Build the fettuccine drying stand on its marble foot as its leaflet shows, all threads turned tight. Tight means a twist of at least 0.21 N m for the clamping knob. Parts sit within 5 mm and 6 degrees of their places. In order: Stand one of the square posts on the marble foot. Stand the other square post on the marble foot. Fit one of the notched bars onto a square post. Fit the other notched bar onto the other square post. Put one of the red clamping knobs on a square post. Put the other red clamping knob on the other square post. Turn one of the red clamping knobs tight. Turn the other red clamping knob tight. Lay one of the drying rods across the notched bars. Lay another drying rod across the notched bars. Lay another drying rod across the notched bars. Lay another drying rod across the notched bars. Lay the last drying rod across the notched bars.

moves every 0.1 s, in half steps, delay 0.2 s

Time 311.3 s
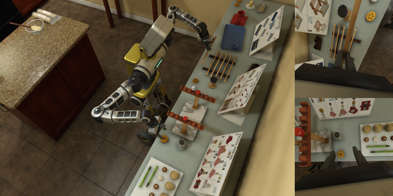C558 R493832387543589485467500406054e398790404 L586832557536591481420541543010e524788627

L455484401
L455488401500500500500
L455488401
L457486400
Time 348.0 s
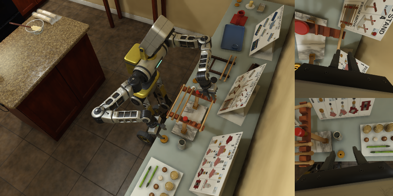C558 R493832387543589485467500406054e398791404 L577822447536591481581459458023e570774528

L543534593
L543534593502502499500
L543534593
L543534593
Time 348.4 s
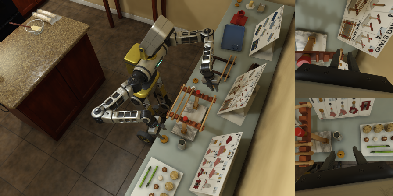C558 R493832387543589485467500406054e398791404 L587830469537591481580458458023e576778549

L542534591501500502500e497516591
L543534593e490514591
L543532593
L543534593
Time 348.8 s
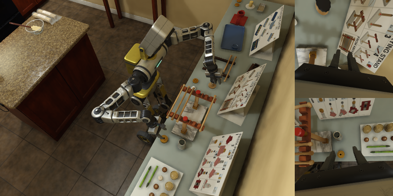C558 R493832387543589485467500406054e398791404 L595836487536591481581459457023e576782569

L542534591
L542534591
L543534593
L543534593500502500500
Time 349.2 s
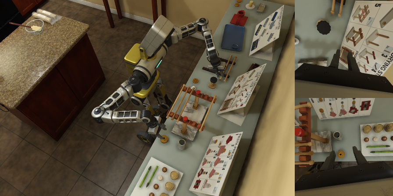C558 R493832387543589485467500406054e398791404 L604844507536591481581459457023e570788588

L543534593e461506559
L542534591e464508553
L542532591e462512549
L543534593e466510540
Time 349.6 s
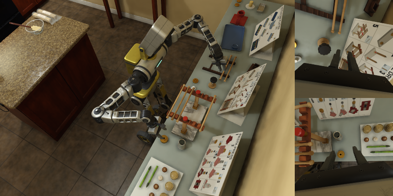C558 R493832387543589485467500406054e398791404 L613851527536591480580459456023e562790601

L543534593
L542534591
L541532590
L540530584
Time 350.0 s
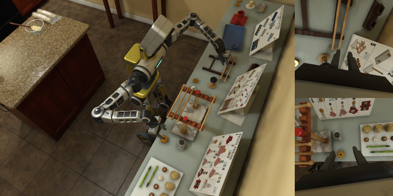C558 R493832387543589485467500406054e398791404 L622858547536591480580459457023e555792609

L534526571
L525520555
L514510531
hold
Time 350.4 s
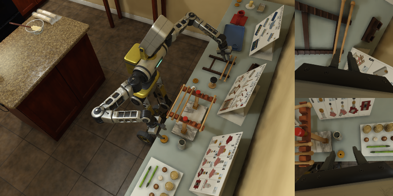C558 R493832387543589485467500406054e398791404 L630864563536591480580459457023e553794611

hold
hold
hold
hold
